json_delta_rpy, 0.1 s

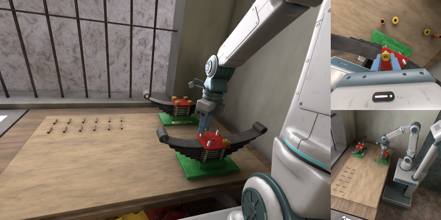R 399 -37 162, 0 0 -100, 54 -84 0, 25. Base. Camera -32 256 462, 86 -27 -44, -25 -96 11

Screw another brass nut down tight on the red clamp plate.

{"arm": {"position": {"x": -0.6, "y": 0.1, "z": -2.6}, "grip": 0.17}}
